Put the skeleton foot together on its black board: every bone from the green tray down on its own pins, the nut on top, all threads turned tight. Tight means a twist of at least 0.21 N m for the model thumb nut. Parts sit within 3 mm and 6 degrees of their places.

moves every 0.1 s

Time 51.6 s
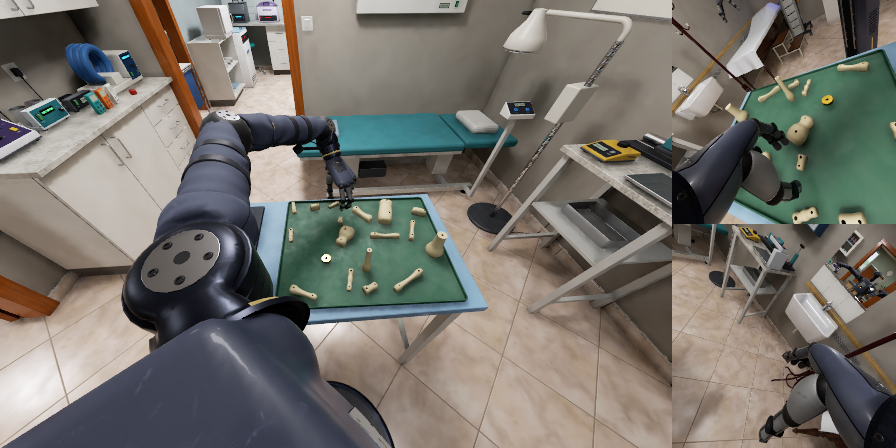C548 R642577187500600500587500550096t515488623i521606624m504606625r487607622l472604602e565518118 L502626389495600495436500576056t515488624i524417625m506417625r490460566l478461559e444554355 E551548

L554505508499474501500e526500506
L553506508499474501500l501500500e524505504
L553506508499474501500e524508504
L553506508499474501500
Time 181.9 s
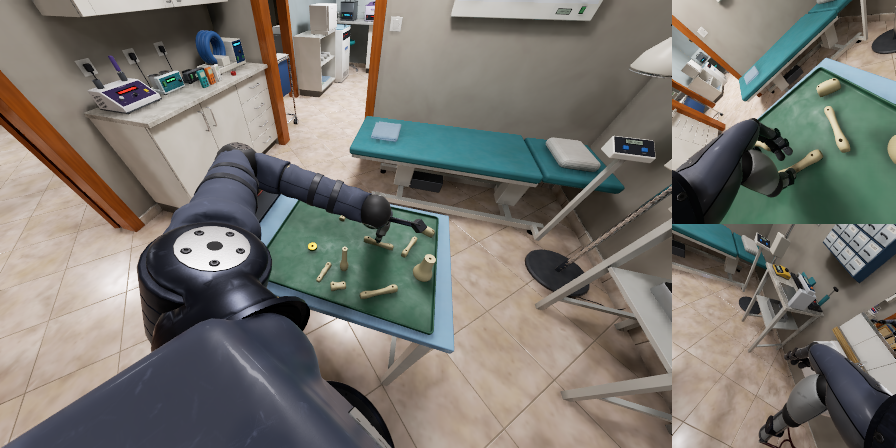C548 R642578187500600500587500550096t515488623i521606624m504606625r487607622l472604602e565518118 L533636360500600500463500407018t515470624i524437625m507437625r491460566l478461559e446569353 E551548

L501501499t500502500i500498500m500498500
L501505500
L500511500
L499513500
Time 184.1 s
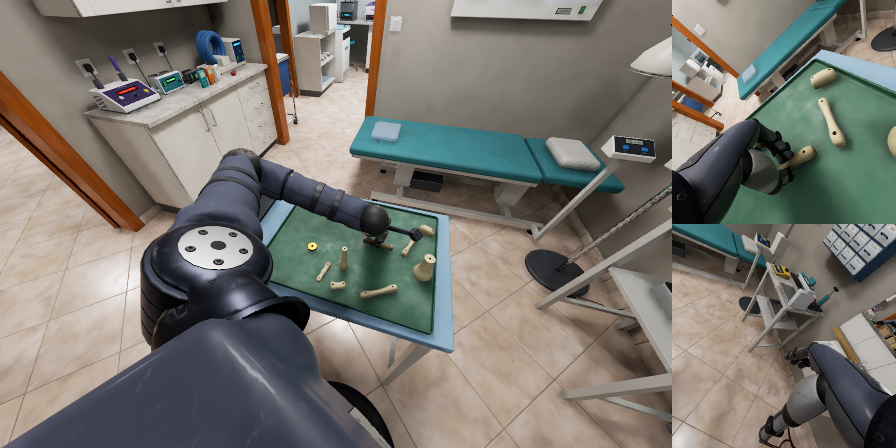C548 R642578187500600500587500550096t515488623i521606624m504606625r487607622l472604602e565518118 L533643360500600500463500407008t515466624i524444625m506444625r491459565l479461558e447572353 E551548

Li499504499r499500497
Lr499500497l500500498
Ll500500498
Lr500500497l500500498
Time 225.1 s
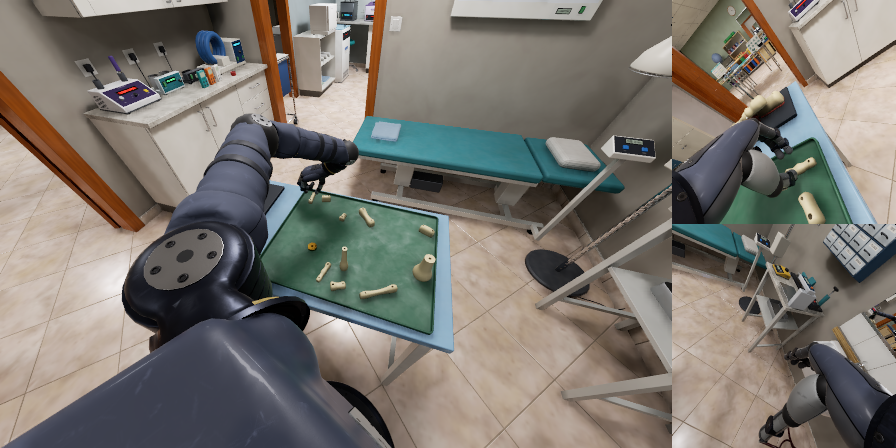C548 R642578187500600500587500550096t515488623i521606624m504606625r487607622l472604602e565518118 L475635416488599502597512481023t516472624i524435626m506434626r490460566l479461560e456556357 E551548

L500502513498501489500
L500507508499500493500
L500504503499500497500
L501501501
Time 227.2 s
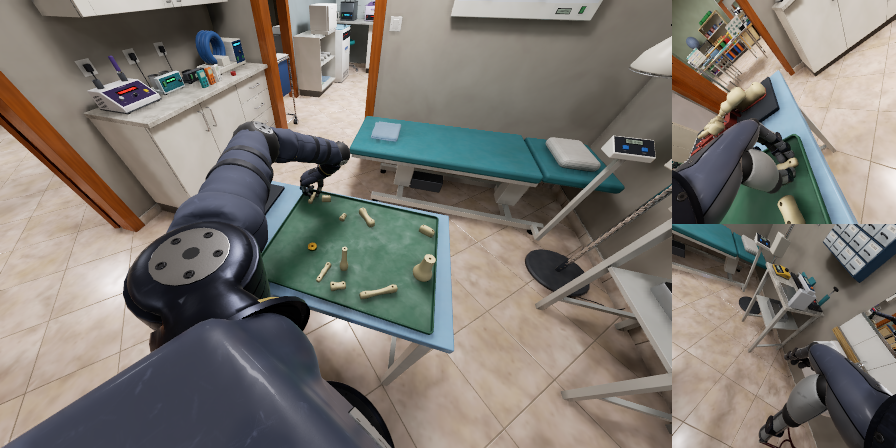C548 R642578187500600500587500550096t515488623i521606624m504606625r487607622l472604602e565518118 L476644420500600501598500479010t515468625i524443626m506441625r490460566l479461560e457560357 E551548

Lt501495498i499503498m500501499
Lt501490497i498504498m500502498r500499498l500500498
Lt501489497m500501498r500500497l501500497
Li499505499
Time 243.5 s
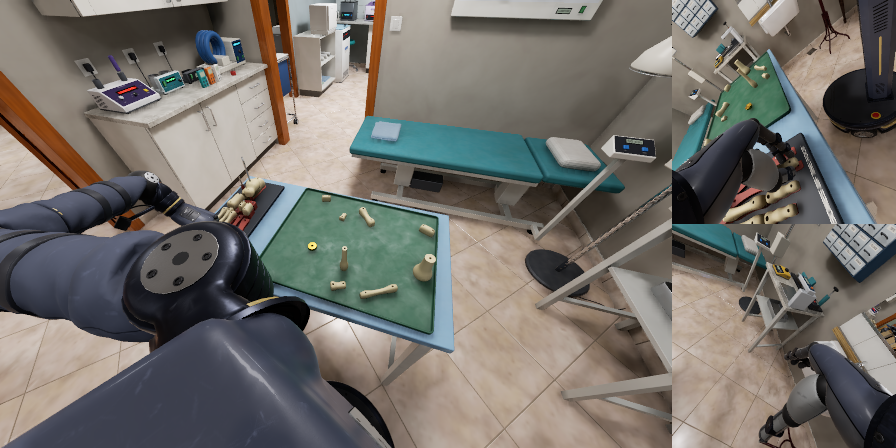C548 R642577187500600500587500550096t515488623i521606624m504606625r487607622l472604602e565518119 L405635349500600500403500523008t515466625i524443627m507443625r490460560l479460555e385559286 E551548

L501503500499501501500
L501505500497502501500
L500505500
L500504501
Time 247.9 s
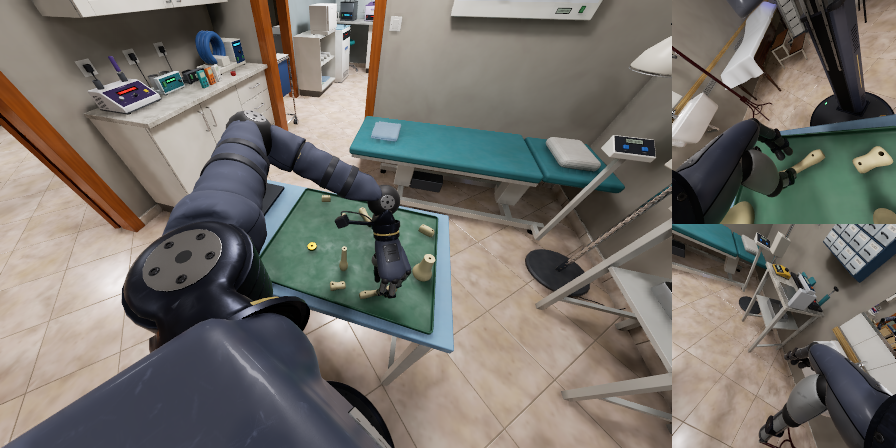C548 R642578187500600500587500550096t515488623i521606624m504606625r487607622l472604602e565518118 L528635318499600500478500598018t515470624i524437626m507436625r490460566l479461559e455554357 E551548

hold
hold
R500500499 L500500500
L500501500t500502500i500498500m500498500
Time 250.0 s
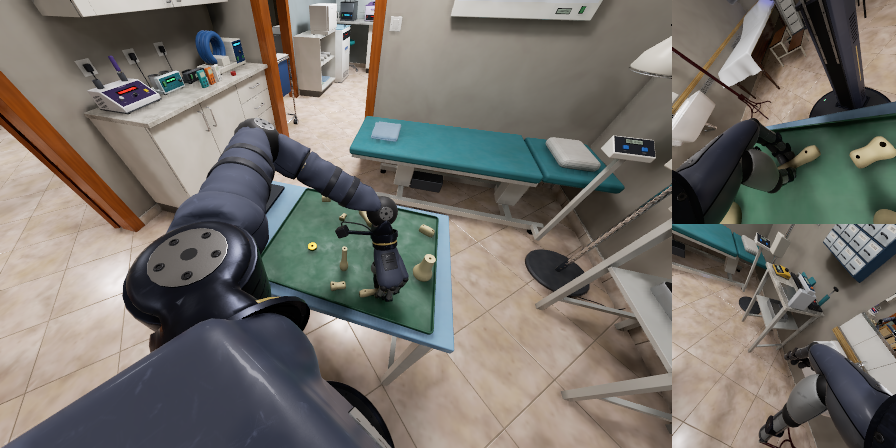C548 R642578187500600500587500550096t515488623i521606624m504606625r487607622l472604602e565518119 L528643318500600501478499598009t515468625i524445626m507444626r490460566l479461559e458558357 E551548

Lt501489497r500500497l501500497
hold
Lt501491498m500503499r500500497l501499497
Lr500500497
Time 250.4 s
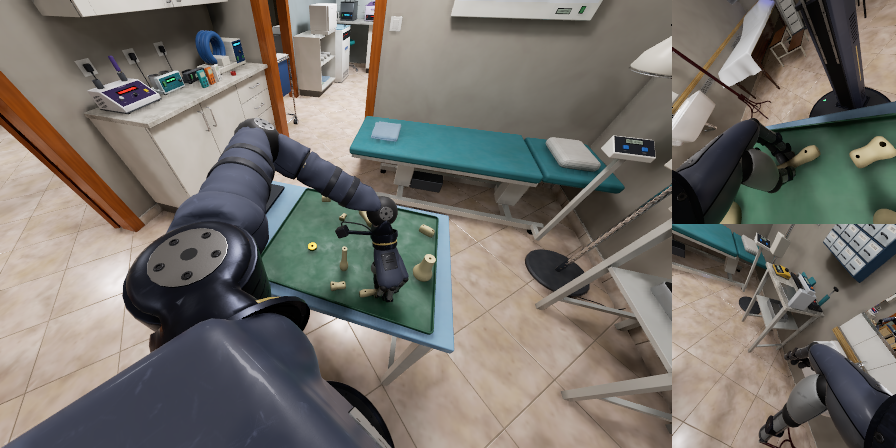C548 R642578187500600500587500550096t515488623i521606624m504606625r487607622l472604602e565518118 L528643318500600501478499598008t515466625i524445626m506443625r490460563l479461556e458558357 E551548

hold
Lr500500497l500500498
Ll501501500
Li499503498
Ll501500501
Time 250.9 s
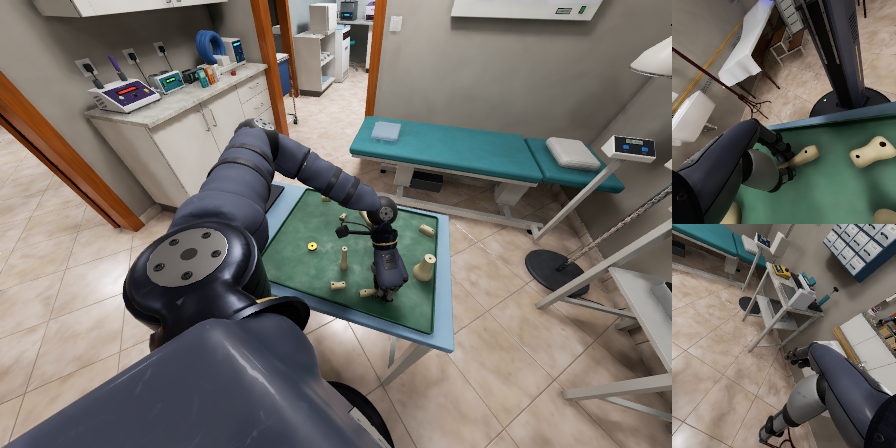C548 R642578187500600500587500550096t515488623i521606624m504606625r487607622l472604602e565518118 L528643318500600501478499598008t515466625i524444626m506443626r491460559l480461554e458558357 E551548

Li499503499l501500501
Li499504499m500504498
hold
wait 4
L500494500
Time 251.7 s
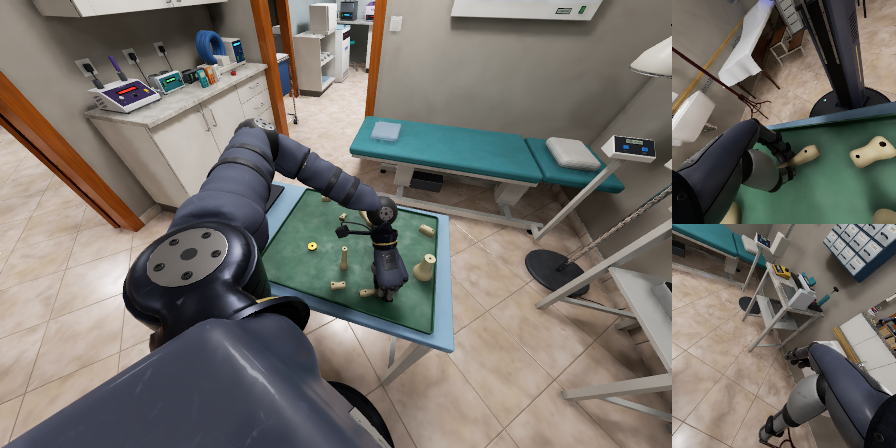C548 R642578187500600500587500550096t515488623i521606624m504606625r487607622l472604602e565518118 L528642318500600501478499598008t515466625i524444626m507443625r491460559l480461555e458558357 E551548

L500489500
L499486500e496492500
L496485501e492490500
L490485502
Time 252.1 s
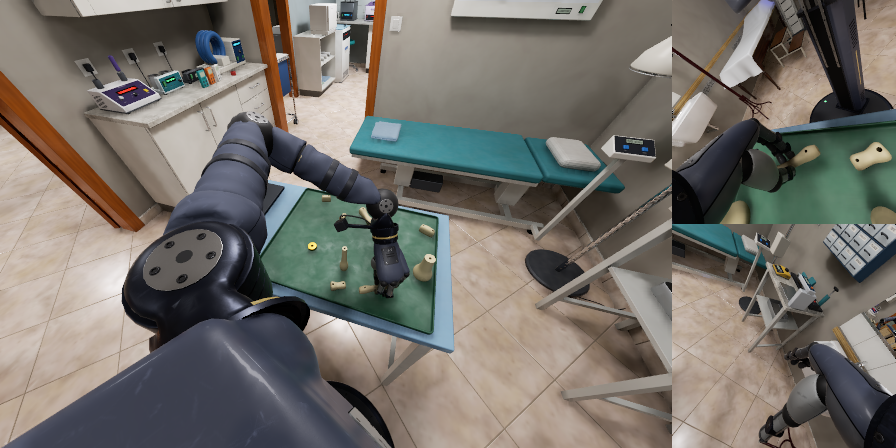C548 R642577187500600500587500550096t515488623i521606624m504606625r487607622l472604602e565518118 L527637318500600501478499598008t515466625i524444626m507443625r491460559l480461555e456555357 E551548

L482486504500499500500
L472484507500498500500
L463481509500498500500
L455477511500497501500
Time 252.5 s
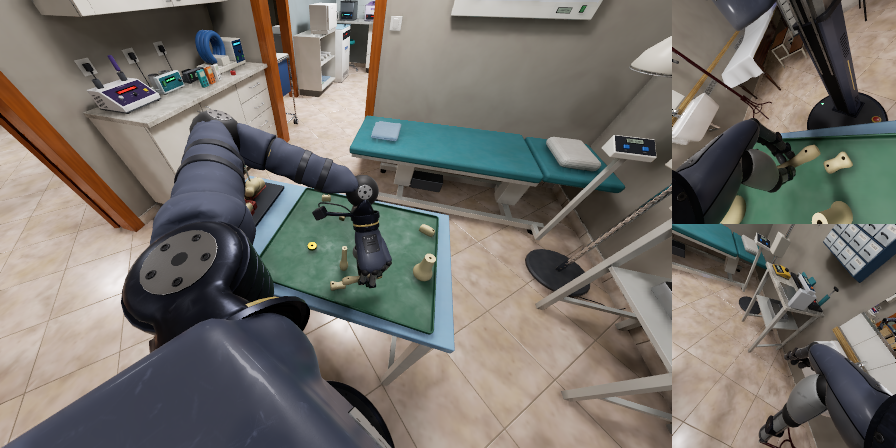C548 R642577187500600500587500550096t515488623i521606624m504606625r487607622l472604602e565518118 L513628321500600501475499597007t515466625i524444626m507443625r491460559l480461555e441553353 E551548

L449474512499497501500
L445473513499497501500
L444474514500496501500
R499500499 L444478517500494501500
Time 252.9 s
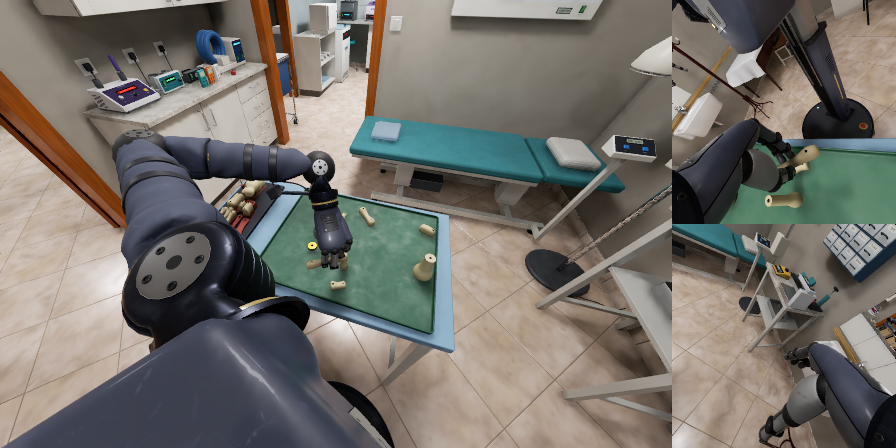C548 R642577187500600500587500550096t515488623i521606624m504606625r487607622l472604602e565518118 L490617327500600501469499595007t515466625i524444626m507443625r491460559l480461555e414555338 E551548

R500500500 L443482520500491501500
L443487524499488501500e460513450
L443492527499486501500e469514453
R500500500 L444498530500484501500
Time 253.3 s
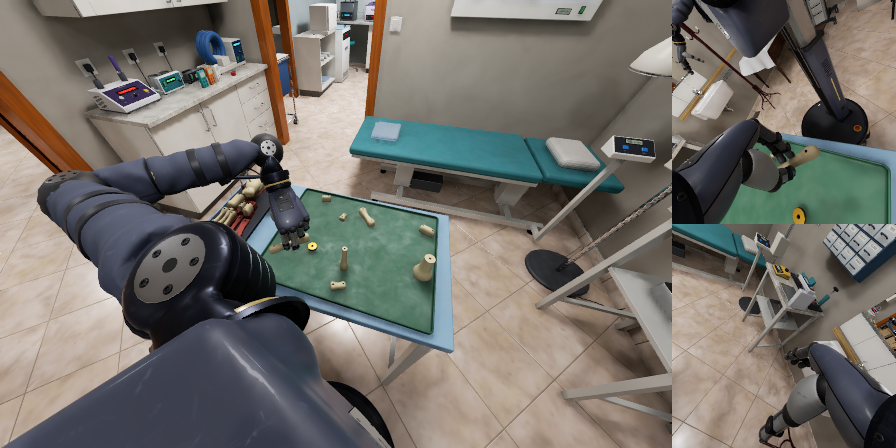C548 R642578187500600500587500550096t515488623i521606624m504606625r487607622l472604602e565518119 L466613337501600500452501588007t515466625i524444626m507443625r491460559l480461555e396562317 E551548

L445503532500482501500
L447507534500479501500
L448511536500477501500e492505480
L449515537500476501500e496506488
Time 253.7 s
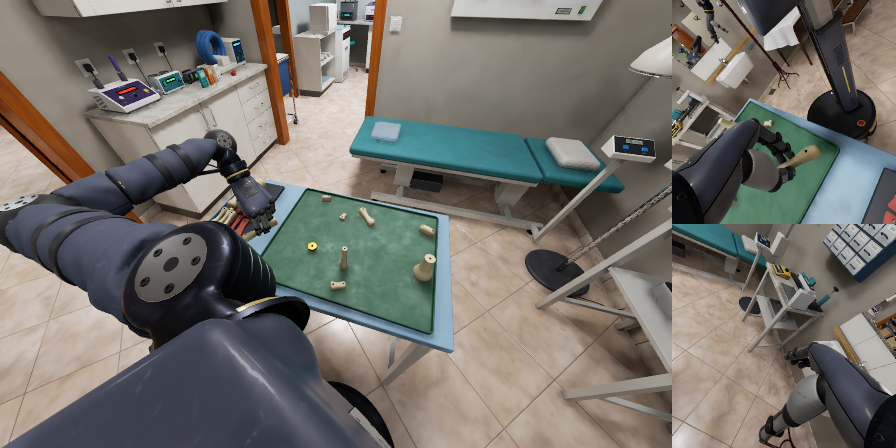C548 R642578187500600500587500550096t515488623i521606624m504606625r487607622l472604602e565518119 L446616349501600500430501572007t515466625i524444626m507443625r491460559l480461555e390564304 E551548

L450517538500476501500e498504493
L451518538500475501500e501504501
L452518538500475501500
L454518537501476501500
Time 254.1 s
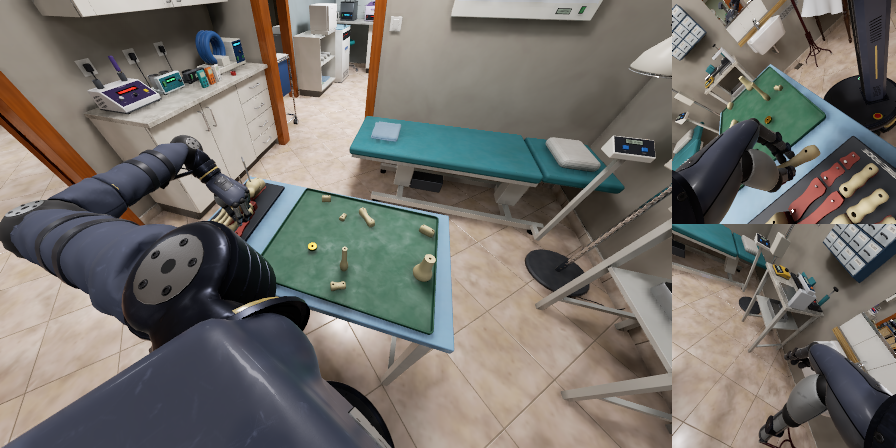C548 R642577187500600500587500550096t515488623i521606624m504606625r487607622l472604602e565518118 L423624367501600499408501538007t515466625i524444626m507443625r491460559l480461555e391566304 E551548

L458518533501478501500
L472520523501485501500
L486521512501493501500
L495514506
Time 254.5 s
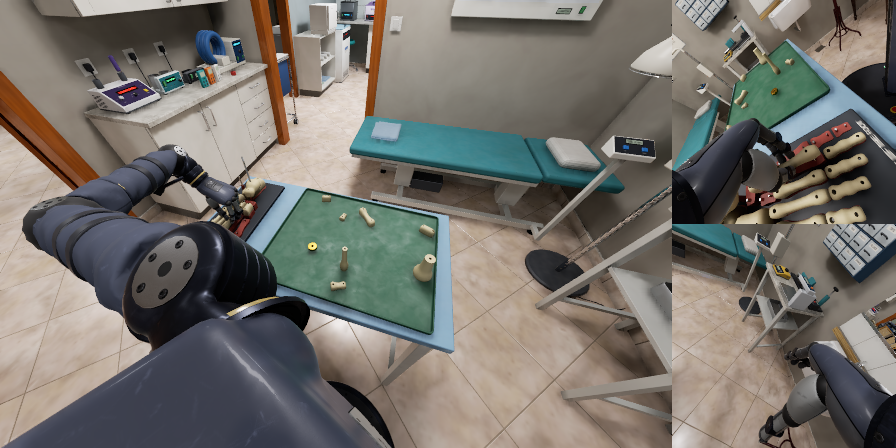C548 R642577187500600500587500550096t515488623i521606624m504606625r487607622l472604602e565518118 L412633374501600499402501521007t515466625i524444626m507443625r491460559l480461555e393568308 E551548

R500500499 L499505502
hold
R500500499
hold
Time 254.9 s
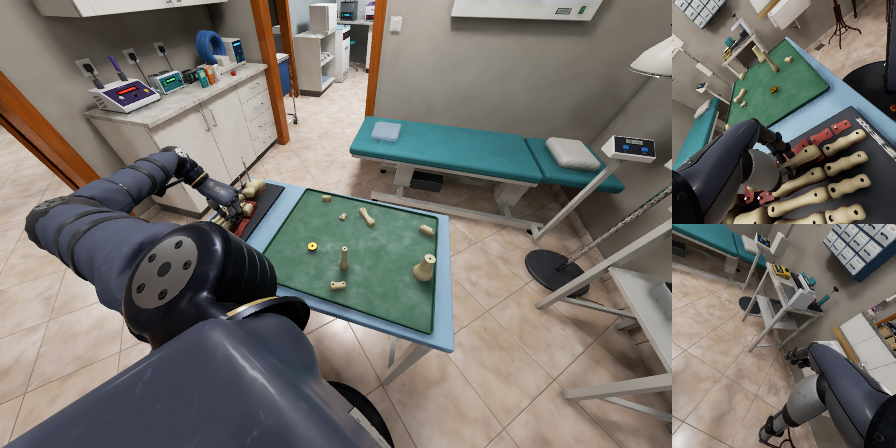C548 R642578187500600500587500550096t515488623i521606624m504606625r487607622l472604602e565518118 L412633375501600500402501521007t515466625i524444626m507443625r491460559l480461555e393568308 E551548

L500502501500500501500
R500500501 L500504501499500501500
L500505500
L500504500
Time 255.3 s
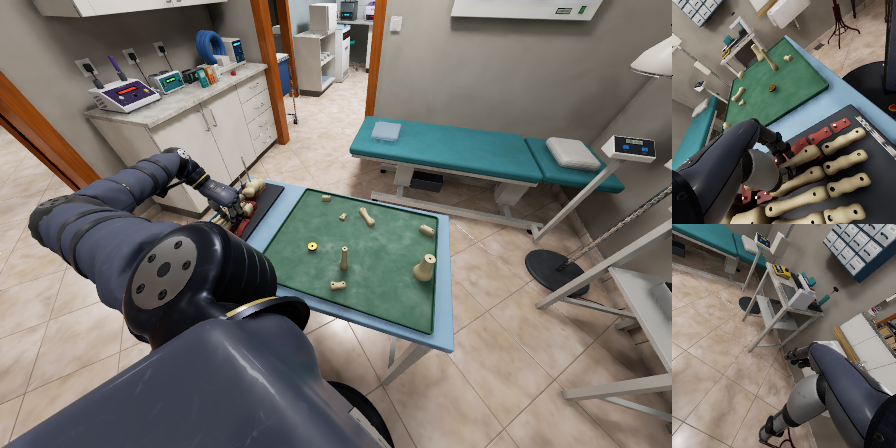C548 R642578187500600500587500550096t515488623i521606624m504606625r487607622l472604602e565518118 L412635375500600499402500521007t515466625i524444626m507443625r491460559l480461555e393568309 E551548

L500504500
L500503500
hold
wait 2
Lt500496499i500502499m500502499l500500501
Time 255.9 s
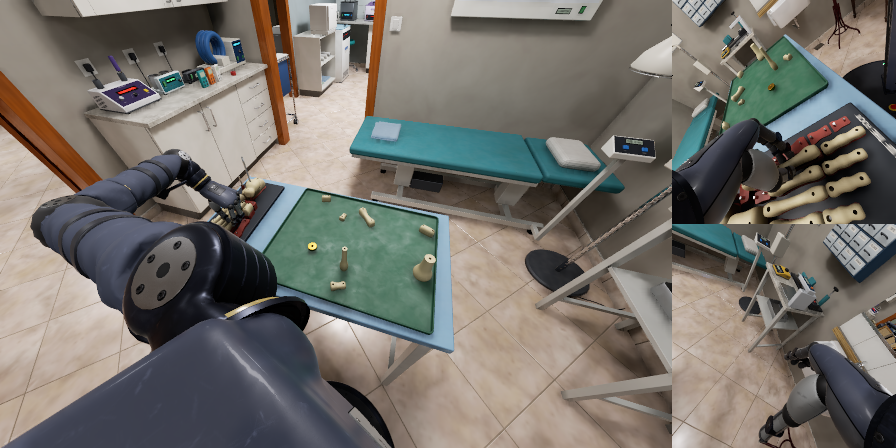C548 R642578187500600500587500550096t515488623i521606624m504606625r487607622l472604602e565518118 L412636375500600499402500521007t515466625i524444626m507443625r491460559l480461555e394569309 E551548

Lt501500500i500501500m500501500l500500501
Lt500502500i500498500m500498500l501500500
Lt500503500i500497500m500497500l501500500
Lt500503500i500496500m500496500
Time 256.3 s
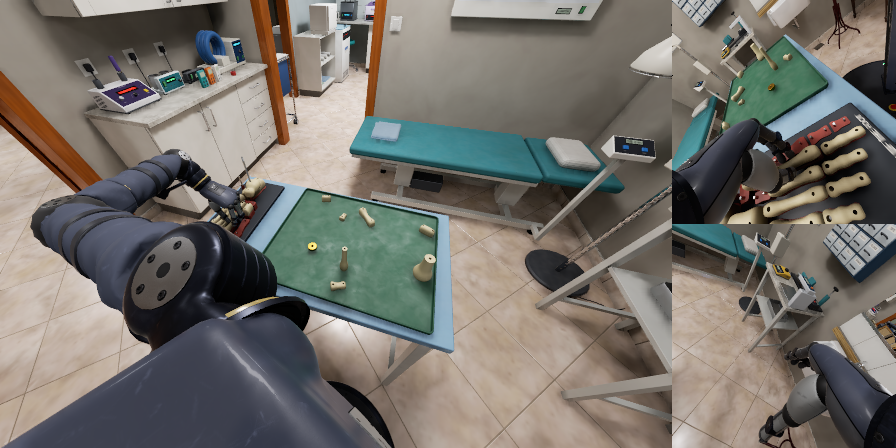C548 R642578187500600500587500550096t515488623i521606624m504606625r487607622l472604602e565518118 L412636375500600499402500521011t515468625i524443626m507441625r491460559l480461555e394569309 E551548

Lt500504500i500496500m500496500
Lt500504500i500497500m500497500
Lt500505500
L499501500
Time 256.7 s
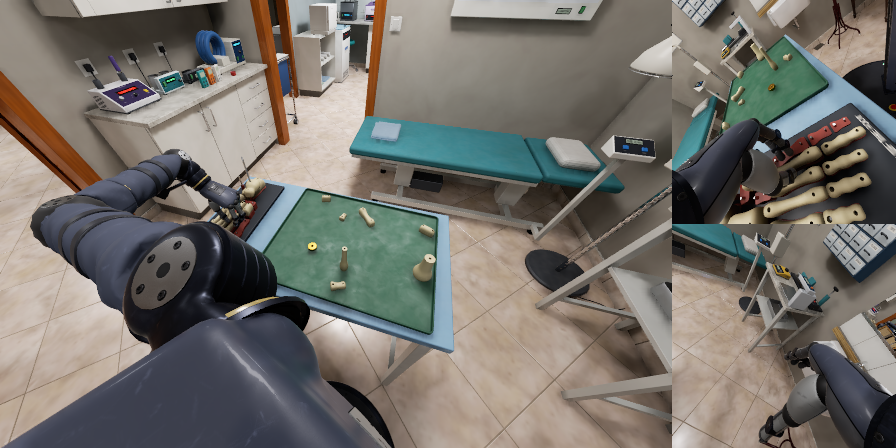C548 R642578187500600500587500550096t515488623i521606624m504606625r487607622l472604602e565518118 L412636375500600499402500521017t515470624i524438626m507437625r491460559l480461555e393569310 E551548

Lt500505500
L499498500
L499492500t499506501
L500488500
L501487500t500500501i500498500r500500502l500500501
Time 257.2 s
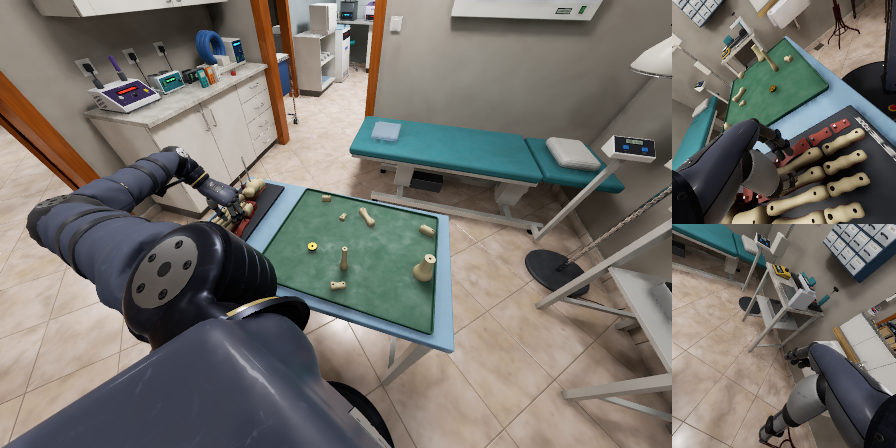C548 R642577187500600500587500550096t515488623i521606624m504606625r487607622l472604602e565518118 L412633375500600499402500521022t515475625i524438626m507437625r491460559l480461555e393568309 E551548

L506488501500499500500t500496500l500500502
L513491501500498500500t500495500i499499500
R500500499 L522495502500497500500r500500502l500500502
L528498504500496500500t500497500l500500502
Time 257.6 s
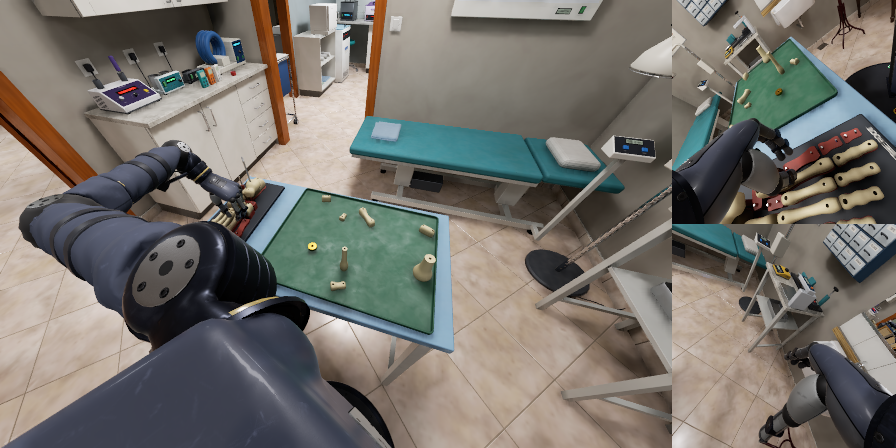C548 R642578187500600500587500550096t515488623i521606624m504606625r487607622l472604602e565518118 L417629376499600499402500518019t515471625i524437626m507437625r491460561l479461557e393567308 E551548

L535500504500494500500r500500502
L544500505500493500500r499500502l500500502
L552500506500492499500
L557501506501491499500r500500502
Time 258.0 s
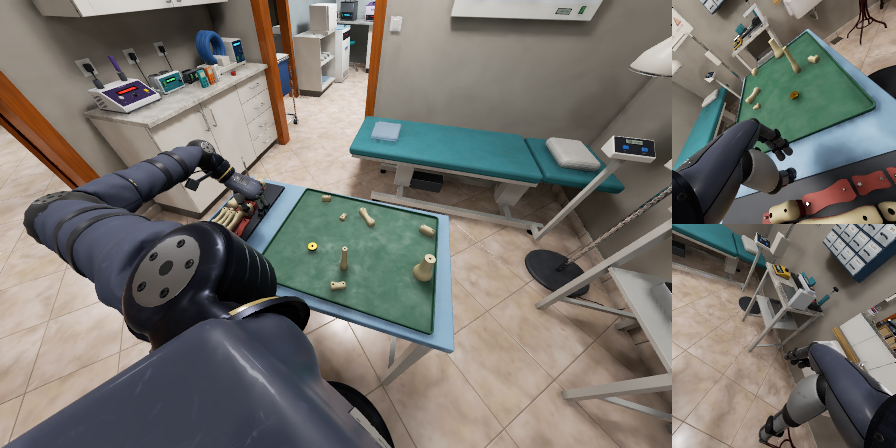C548 R642577187500600500587500550096t515488623i521606624m504606625r487607622l472604602e565518118 L436629378499600498400500508017t515469625i524437626m507437625r490460564l479461559e393566310 E551548

R501500501 L558501506501490500500r500500502e506500512
L559501506501490500500
L560501507501490499500
L560501506500490499500
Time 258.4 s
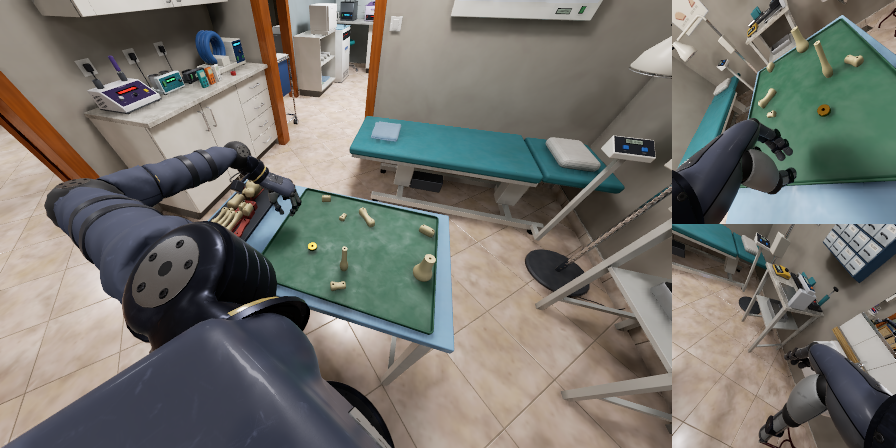C548 R642577187500600500587500550096t515488623i521606624m504606625r487607622l472604602e565518118 L458629380499600499400499496017t515469625i524437626m507437625r490460566l479461560e397565317 E551548

L560501506500490499500
L560501507501490500500
L560501507501490500500
L560501507501490499500
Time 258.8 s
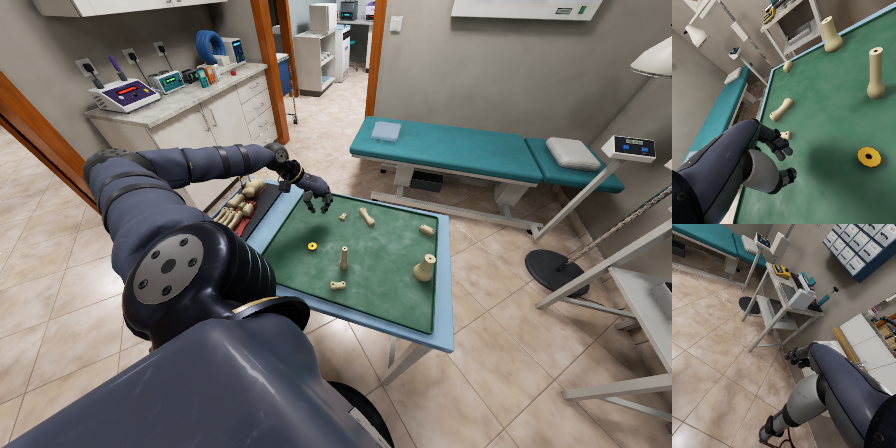C548 R642577187500600500587500550096t515488623i521606624m504606625r487607622l472604602e565518118 L487630384499600499402499479017t515469625i524437626m507437625r490460566l479461560e407559331 E551548

L560501507501490499500
L560501507501490500500
L559501507501491500500
L556501506501491500500
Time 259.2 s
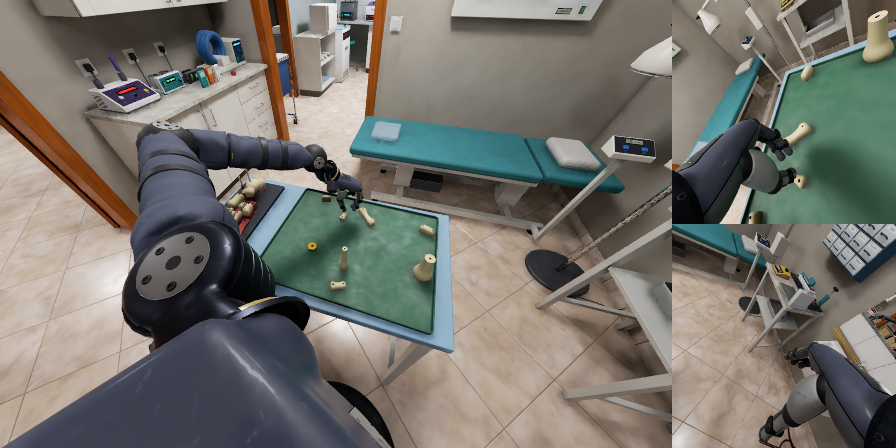C548 R642577187500600500587500550096t515488623i521606624m504606625r487607622l472604602e565518118 L512631387500600499406500466017t515469625i524437626m507437625r490460566l479461560e424554345 E551548

L545504505501493500500
L528511503501495500500
L512512502
L503507501
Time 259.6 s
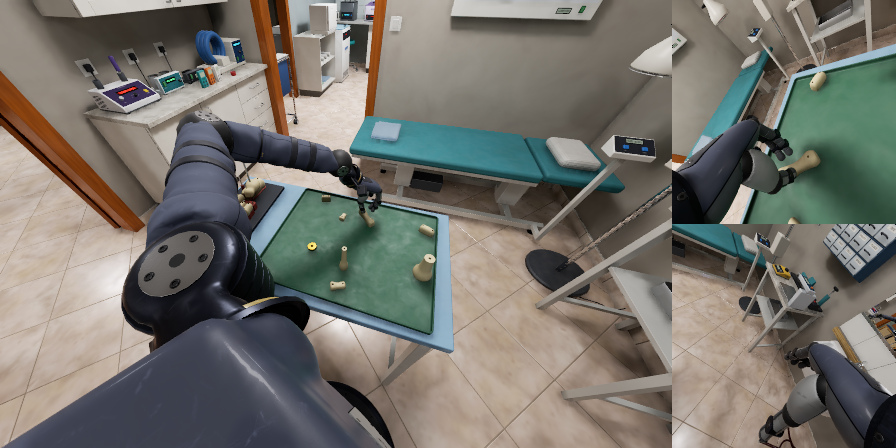C548 R642578187500600500587500550096t515488623i521606624m504606625r487607622l472604602e565518118 L526634388499600500409499459017t515469625i524437626m507437625r490460566l479461560e436553352 E551548

hold
hold
hold
Lt500506500i500495500m499494500
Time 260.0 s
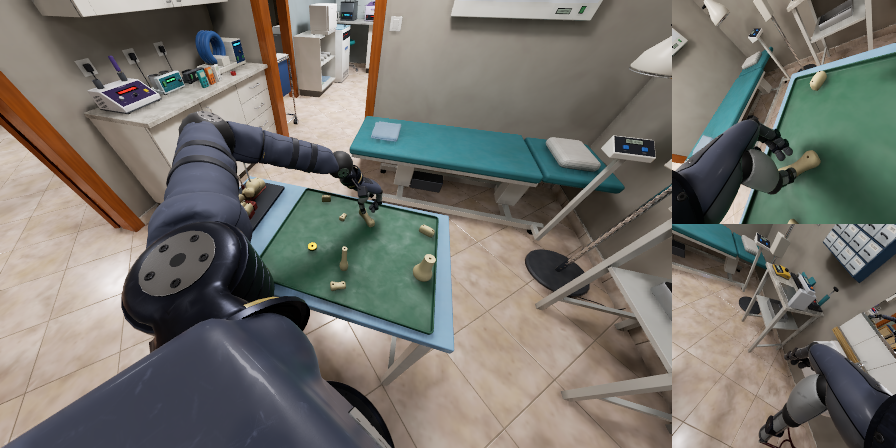C548 R642577187500600500587500550096t515488623i521606624m504606625r487607622l472604602e565518118 L526634388500600500409500459017t515469625i524437626m507437625r490460566l479461560e436553352 E551548

hold
hold
hold
hold
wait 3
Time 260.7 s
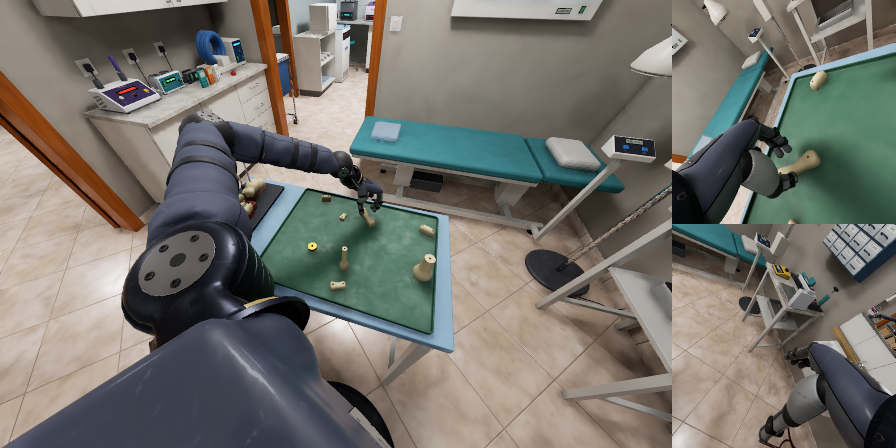C548 R642577187500600500587500550096t515488623i521606624m504606625r487607622l472604602e565518118 L526634388500600500409500459028t515475625i524432626m506431626r490460566l479461560e436553352 E551548

L499504500
L499513501499500499500
L499518501
L500516500500500500500
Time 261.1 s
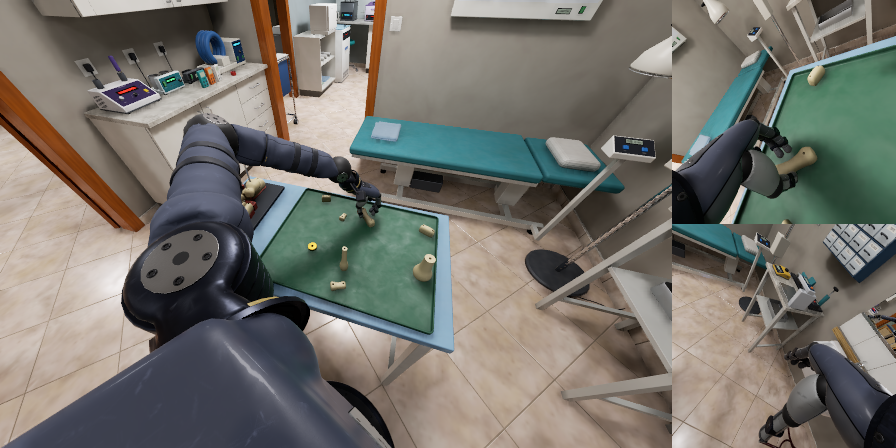C548 R642577187500600500587500550096t515488623i521606624m504606625r487607622l472604602e565518118 L526640388500600499409500459028t515475625i524432626m506431626r490460566l479461560e438554352 E551548

L501511500
hold
hold
hold
Lt500492500i500506500m500505500
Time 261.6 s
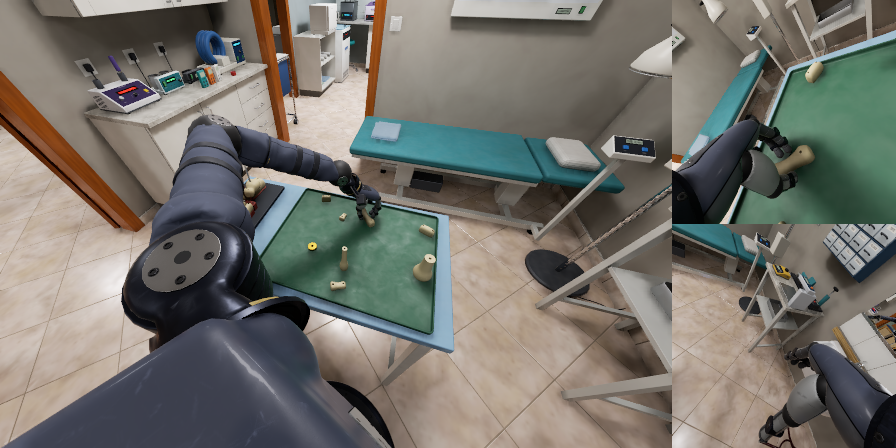C548 R642577187500600500587500550096t515488623i521606624m504606625r487607622l472604602e565518118 L526642388500600500409500459028t515475625i524432626m506431626r490460566l479461560e439555353 E551548

hold
Lt500492500i500507500m500505500
Lt500493500i500507500m500506500
Lt500499499i500502499
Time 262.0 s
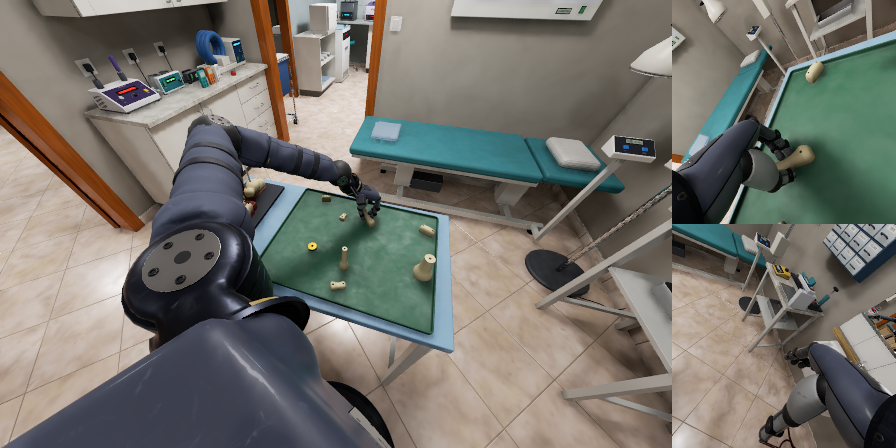C548 R642577187500600500587500550096t515488623i521606624m504606625r487607622l472604602e565518118 L526642388500600500409500459016t515468625i524438626m506437626r490460566l479461560e439555353 E551548

Lt500496499i500503499m500501499
Lt501491497i499504498m500502498r500500499l500500499
Lt501488497i499505499r500500497l501500497
Lm500503499
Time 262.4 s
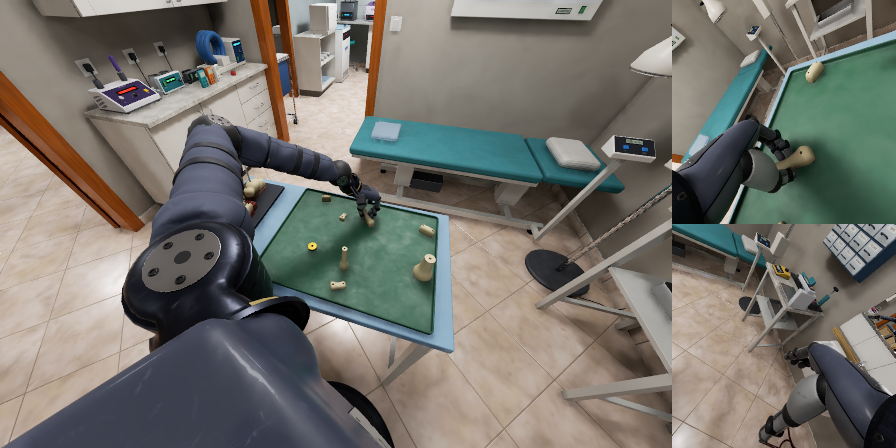C548 R642577187500600500587500550096t515488623i521606624m504606625r487607622l472604602e565518118 L526642388500600500409500458014t515467625i524439626m506437625r490460565l479461559e439555353 E551548

Lr500500497
Lt501491497r500500497l500500497
Lm500504498
Lr500500497
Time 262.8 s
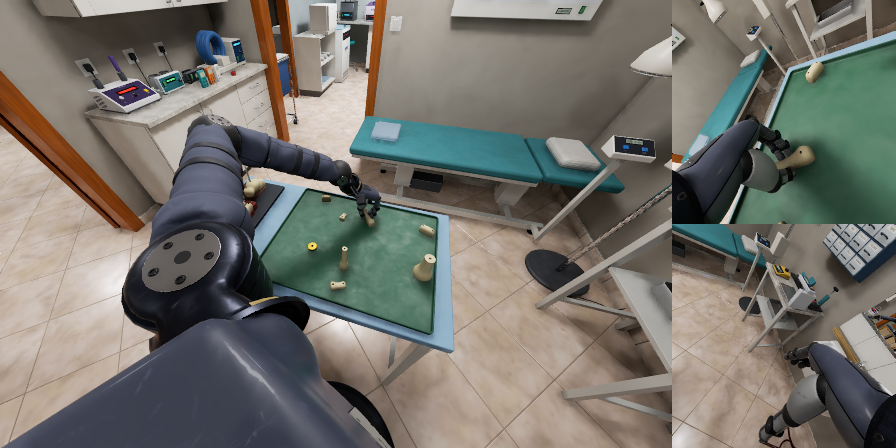C548 R642577187500600500587500550096t515488623i521606624m504606625r487607622l472604602e565518118 L526642388500600500409500458014t515467625i524439626m506437626r490460561l479461556e439555353 E551548

Li500504499l501500501
Ll501500501
hold
Li499504499
hold
Li499503499
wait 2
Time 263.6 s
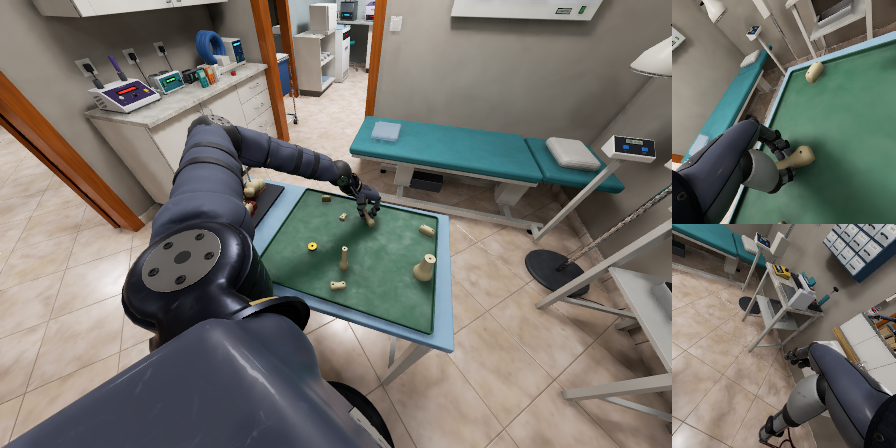C548 R642577187500600500587500550096t515488623i521606624m504606625r487607622l472604602e565518118 L526642388500600500409500459014t515466624i524439626m506437625r490460559l479461555e439555353 E551548

hold
hold
L500495500
L499489500
L498485499
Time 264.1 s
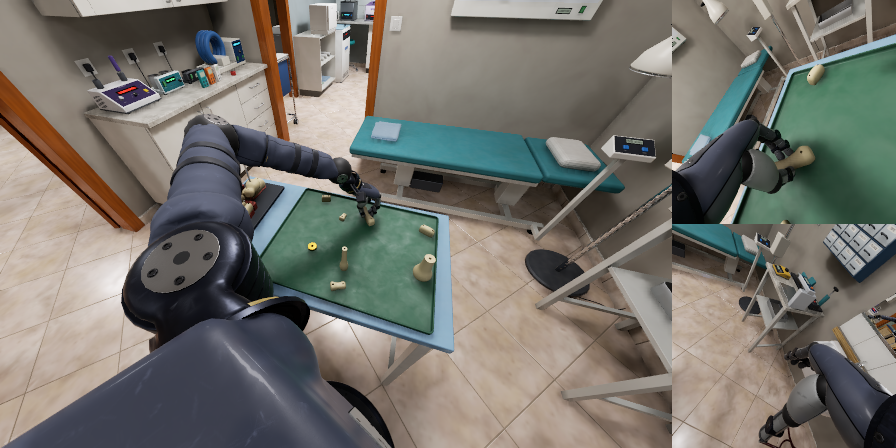C548 R642577187500600500587500550096t515488623i521606624m504606625r487607622l472604602e565518118 L525639388500600500409500458014t515466624i524439626m506437625r490460559l479461555e438554352 E551548

L496485498
L489488495500502500500
L481492492500503500500
L471493489500504500500
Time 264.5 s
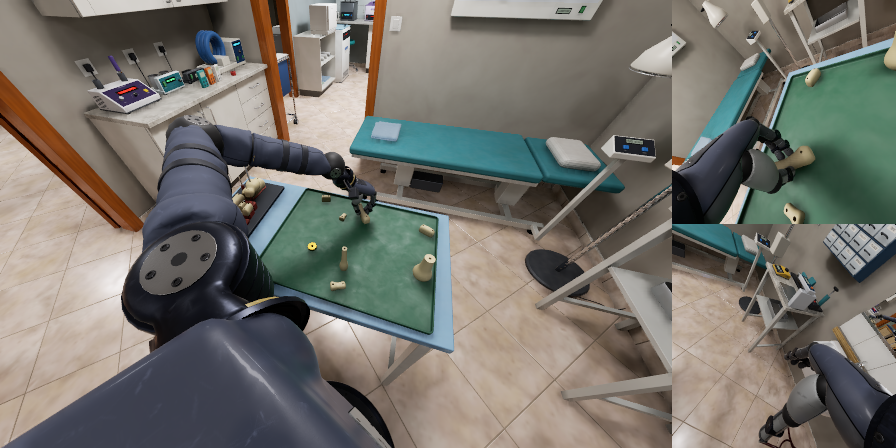C548 R642577187500600500587500550096t515488623i521606624m504606625r487607622l472604602e565518118 L519634386500600500408500461014t515466624i524438626m506437625r490460559l479461555e431554350 E551548

L463492486500505499500
L453491482500507499500
L446490478500508499500e451508461
L441490477500509500500e450513454
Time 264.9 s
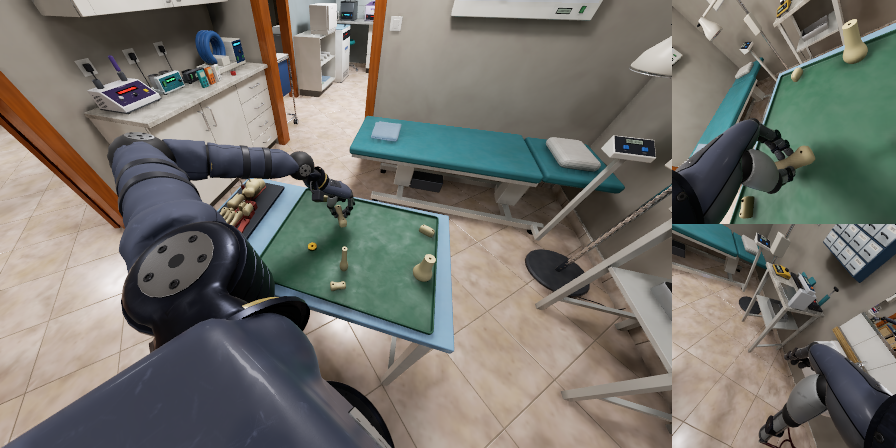C548 R642577187500600500587500550096t515488623i521606624m504606625r487607622l472604602e565518118 L499630378502600501404502471014t515466624i524438626m506437625r490460559l479461555e412556337 E551548

R499500499 L440490478500509500500e455517450
L439492482499509499500
L438492486499510499500
L436494490499510500500
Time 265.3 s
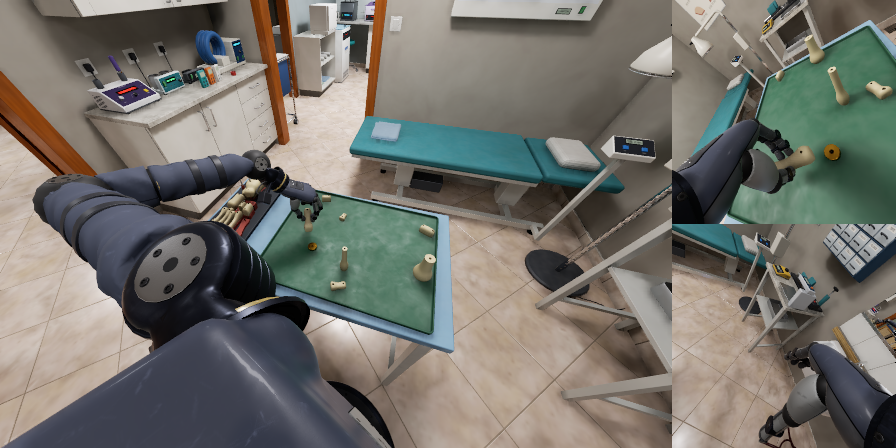C548 R642577187500600500587500550096t515488623i521606624m504606625r487607622l472604602e565518118 L476627371503600501402503483014t515466624i524438626m506437625r490460559l479461555e396562315 E551548

R501500501 L435495494499509500500e483513461
L434497499499509500500
L434498504500510499500
L435499508500510499500
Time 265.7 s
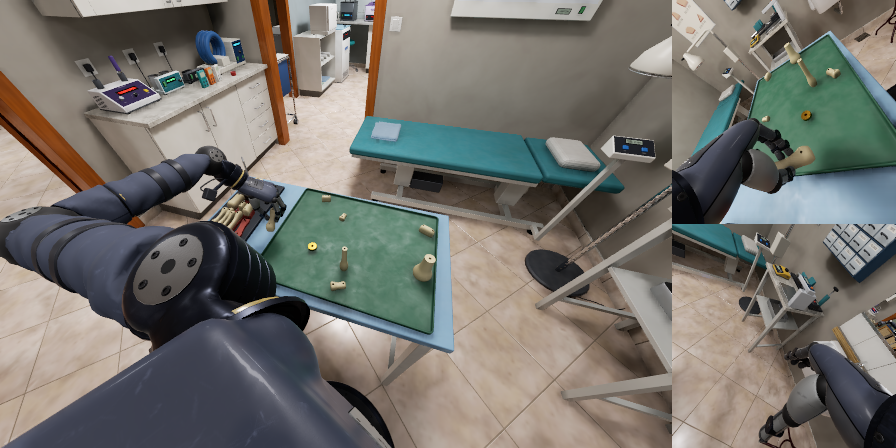C548 R642578187500600500587500550096t515488623i521606624m504606625r487607622l472604602e565518119 L445625370505600501400505498014t515466624i524438626m506437625r490460559l479461555e390567301 E551548

L436500510499510500500
L438503510499509500500
L445507509499508500500
L464516506500506501500
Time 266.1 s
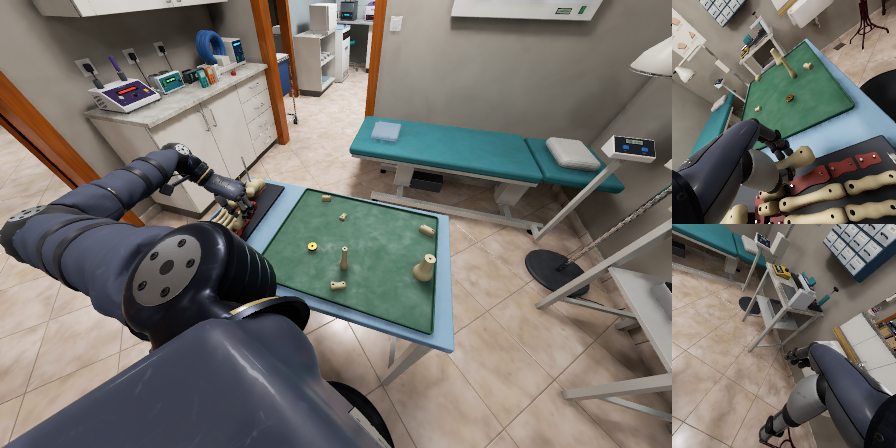C548 R642577187500600500587500550096t515488623i521606624m504606625r487607622l472604602e565518118 L421627373506600500401506511014t515466624i524438626m506437625r490460559l479461555e391568303 E551548

L484521504
L495515502
L499505501
hold
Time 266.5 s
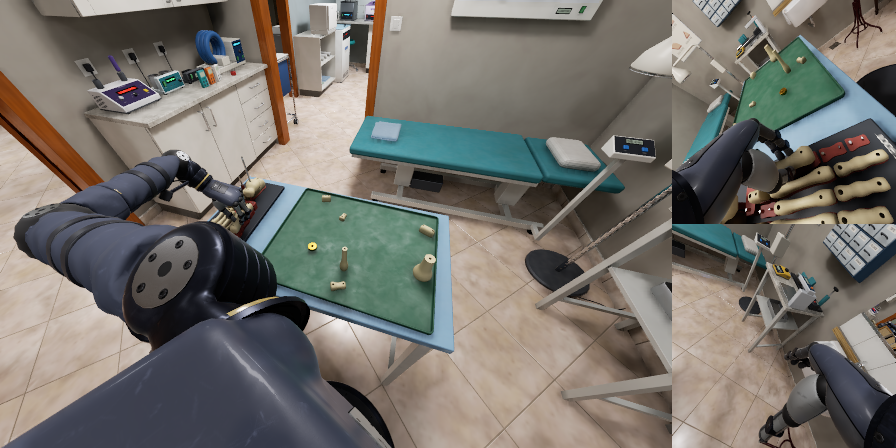C548 R642577187500600500587500550096t515488623i521606624m504606625r487607622l472604602e565518118 L418633374505600500401505512014t515466624i524438626m506437625r490460559l479461555e392569305 E551548

hold
L500503500498501501500
L500505501496501501500
L500505501
